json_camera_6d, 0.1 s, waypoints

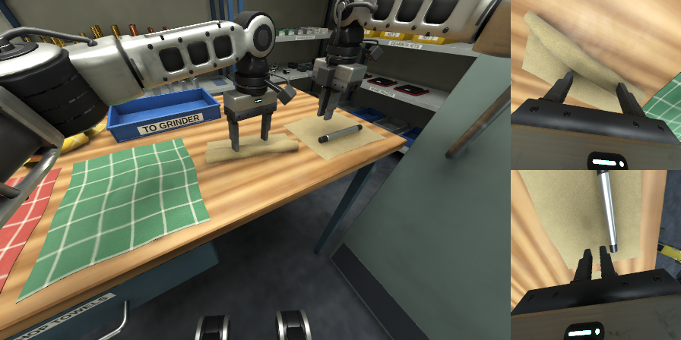R 190 -155 464, 0 73 68, 46 61 -65, 15. L -12 -75 431, -4 74 67, -81 38 -46, 79. Base. Head -3 43. Camera 1121, 0 -73 -68
{"right": {"position": [0.190, -0.155, 0.464], "rotation": [0.890, -0.312, 0.332, 0.455, 0.609, -0.649], "gripper": 0.015}, "left": {"position": [-0.012, -0.075, 0.431], "rotation": [0.592, 0.559, -0.581, -0.805, 0.375, -0.459], "gripper": 0.079}, "base": [0.000, 0.000, 0.000], "head": [-0.050, 0.751]}

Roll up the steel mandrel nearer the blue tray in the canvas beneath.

{"right": {"position": [0.189, -0.154, 0.465], "rotation": [0.890, -0.309, 0.334, 0.455, 0.604, -0.654], "gripper": 0.015}, "left": {"position": [-0.018, -0.075, 0.438], "rotation": [0.592, 0.554, -0.585, -0.805, 0.435, -0.403], "gripper": 0.079}, "base": [0.000, 0.000, 0.001], "head": [-0.047, 0.751]}
